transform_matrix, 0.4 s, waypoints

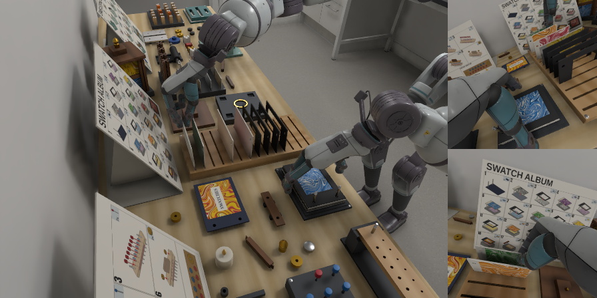R 1032 -101 108, 10 28 -95, 93 -37 -2, 0, tips 21 49 153, 25 66 155, 9 55 79. L 791 194 43, -3 -16 -99, -99 16 1, 119, tips 22 22 147, 30 -129 154, 5 -135 152. Base. Camera 1245 590 650, -33 -66 -67, -89 45 -1
right matrix: 0.360 0.928 0.097 1.032 0.884 -0.372 0.281 -0.101 0.297 -0.016 -0.955 0.108; gripper: 0.000; thumb: 0.021 0.049 0.153; index: 0.025 0.066 0.155; middle: 0.009 0.055 0.079
left matrix: -0.158 -0.987 -0.033 0.791 -0.974 0.162 -0.162 0.194 0.165 0.007 -0.986 0.043; gripper: 0.119; thumb: 0.022 0.022 0.147; index: 0.030 -0.129 0.154; middle: 0.005 -0.135 0.152
base: 0.000 0.000 0.000

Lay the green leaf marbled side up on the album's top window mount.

right matrix: 0.360 0.928 0.097 1.032 0.884 -0.372 0.281 -0.101 0.297 -0.016 -0.955 0.110; thumb: 0.023 0.066 0.146; index: 0.028 0.049 0.148
left matrix: -0.158 -0.987 -0.032 0.791 -0.975 0.161 -0.153 0.194 0.156 0.007 -0.988 0.043; thumb: 0.021 0.024 0.146; index: 0.030 -0.139 0.149; middle: 0.005 -0.140 0.149
